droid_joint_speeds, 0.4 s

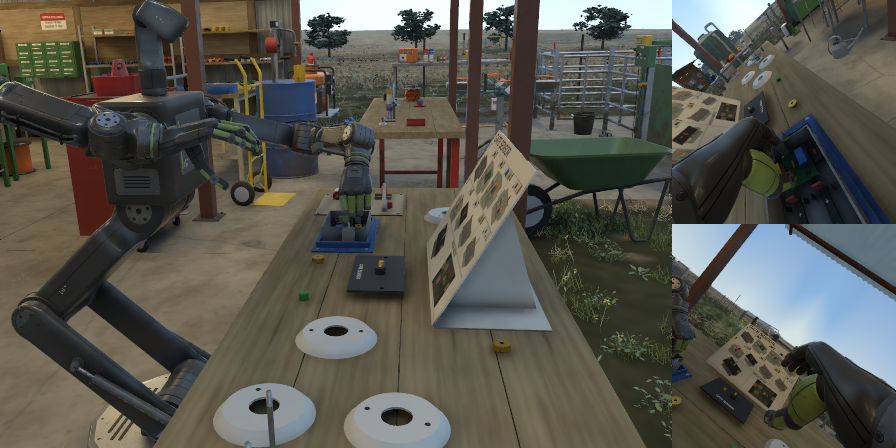R joints 56 140 -67 135 -136 -20 -120, 330 -401 245, 67 19 -71, 69 18 70, 70, tips 15 5 125, 21 89 126, 4 89 125, -12 90 122, -27 91 108. L joints 74 16 -72 78 96 -64 -35, 492 -69 38, -2 -9 -100, 0 100 -9, 14, tips 15 -26 124, 15 -68 126, 6 -44 71, -10 -40 64, -21 -39 59. Torso joints 307. Base. Camera 636 -1460 460, -12 95 -29, 99 12 -3

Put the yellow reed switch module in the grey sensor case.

[0.00, 0.00, 0.00, 0.00, 0.00, 0.00, 0.00, 0.28, 0.000, 0.000, 0.000, 0.000, 0.000, 0.000, 0.000, 0.000, 0.000, 0.000, 0.000, 0.000, 0.000, 0.000, 0.000, 0.06, 0.00, 0.04, 0.01, 0.03, -0.06, 0.04, 0.85, 0.000, 0.000, 0.000, 0.000, 0.000, 0.000, 0.001, 0.001, 0.005, 0.000, 0.001, 0.003, 0.000, 0.000, 0.000, 0.000, 0.000, 0.000, 0.000]
